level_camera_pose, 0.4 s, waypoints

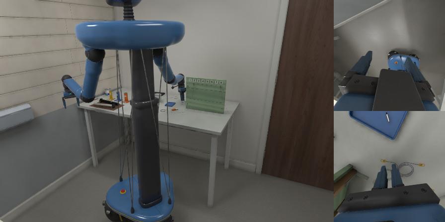R 145 671 2085, 9 99 -12, -25 14 96, 16. L -804 582 1696, 0 100 0, 85 0 52, 94. Base. Camera 716, -1 36 93, 100 2 0
R536668771509599488475514596016 L299646674500600500585500552094 B500500500

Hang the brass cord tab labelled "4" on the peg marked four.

R536668771507600501420505560016
